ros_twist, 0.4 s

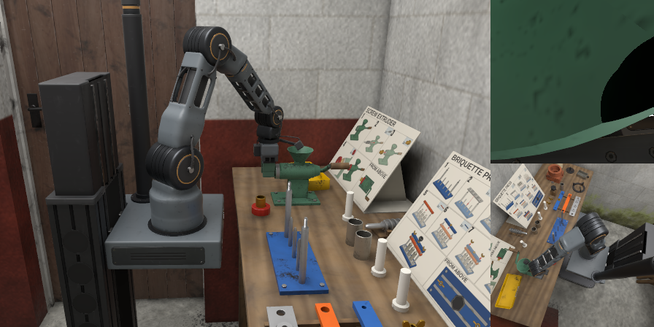R 325 271 906, 1 -1 -100, 4 -100 1, 32. Base. Camera 213 -995 1366, 3 95 -32, 100 -3 1

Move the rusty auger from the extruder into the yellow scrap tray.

twist: {linear: {x: 0.000, y: -0.001, z: -0.001}, angular: {x: 0.00, y: 0.00, z: 0.00}}
gripper: {position: 0.000}
cmd_vel: {linear: {x: 0.000, y: 0.000}, angular: {z: 0.000}}
